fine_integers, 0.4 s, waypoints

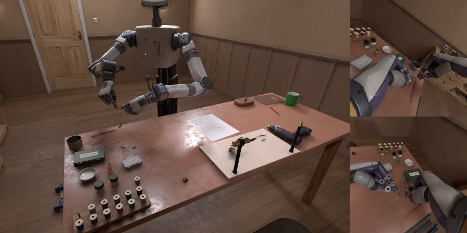R 622 17 201, -7 33 -94, 100 2 -7, 0, tips 9 43 124, 18 45 124, 6 45 63, -10 43 56, -22 42 51. L 619 65 200, 0 -90 -43, -100 -3 6, 0, tips 10 -42 124, 18 -45 124, 6 -45 63, -10 -43 56, -22 -42 51. Base. Camera 1404 680 660, -82 -32 -47, -37 93 1
62224,1707,20136,-19965,-20174,-2773,0,919,4286,12367,1761,4536,12370,602,4475,6287,-1007,4311,5610,-2192,4209,5078,61882,6490,19998,15676,-14673,9244,0,958,-4239,12393,1763,-4529,12360,607,-4529,6266,-985,-4323,5613,-2181,-4162,5112,0,0,0

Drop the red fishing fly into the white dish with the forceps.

71076,-7711,20253,-19405,-20631,-2751,60,1913,7400,10846,2354,1877,10684,603,4525,6234,-1017,4320,5617,-2113,4129,5133,70524,-3695,20089,16028,-14444,9509,0,1919,-7314,10918,2371,-1858,10679,609,-4491,6293,-1000,-4307,5584,-2147,-4162,5114,13,-18,4
